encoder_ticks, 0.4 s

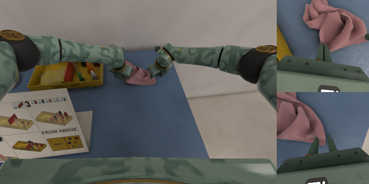R joints 79 18 -107 66 -119 57 14, 578 -93 41, 26 15 -95, 46 -89 -1, 28. L joints 86 13 -119 70 95 -54 -122, 561 78 46, 26 -10 -96, -37 -93 -1, 2. Torso joints 419. Base. Head 0 57. Camera 111 0 592, 54 0 -84, 0 -100 0
2946,2248,835,2797,693,2701,2205,28,3030,2201,689,2844,3124,1437,659,2,419,0,0,2048,2047,2699

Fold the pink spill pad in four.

2978,2275,826,2873,675,2733,2241,28,3073,2254,687,2927,3165,1388,685,3,419,0,0,2048,2047,2699
